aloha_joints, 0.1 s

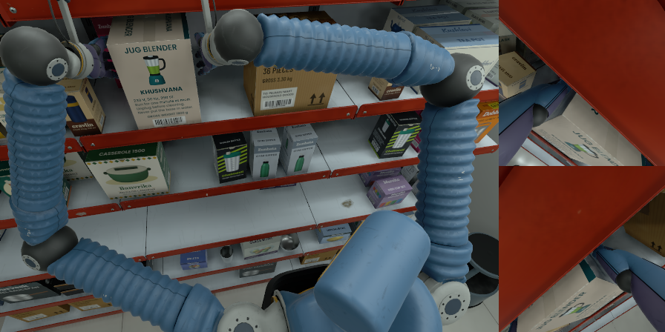R joints 142 7 -86 89 -87 68 -10, 534 339 861, 35 89 -29, 71 -45 -54, 31, tips 62 120 84, 27 161 111, 4 172 117, -18 163 113. L joints 98 59 -27 103 92 -100 124, 546 382 862, 41 -87 -27, -72 -49 50, 31, tips 62 -120 84, 27 -161 111, 4 -172 117, -18 -162 113. Torso joints 431. Camera -85 280 1182, 62 -15 -77, -21 -98 3
[1.718, 1.032, -0.474, 1.800, 1.610, -1.752, 2.164, 0.27, 0.062, -0.120, 0.084, 0.027, -0.161, 0.111, 0.004, -0.172, 0.117, -0.018, -0.162, 0.113, 2.474, 0.130, -1.493, 1.546, -1.517, 1.194, -0.181, 0.27, 0.062, 0.120, 0.084, 0.027, 0.161, 0.111, 0.004, 0.172, 0.117, -0.018, 0.163, 0.113, 0.431]

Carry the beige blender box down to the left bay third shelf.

[1.730, 1.006, -0.489, 1.797, 1.602, -1.760, 2.184, 0.27, 0.062, -0.120, 0.084, 0.027, -0.161, 0.111, 0.004, -0.173, 0.117, -0.018, -0.163, 0.112, 2.469, 0.097, -1.488, 1.496, -1.501, 1.205, -0.195, 0.27, 0.062, 0.120, 0.084, 0.027, 0.160, 0.111, 0.004, 0.172, 0.118, -0.019, 0.163, 0.113, 0.431]
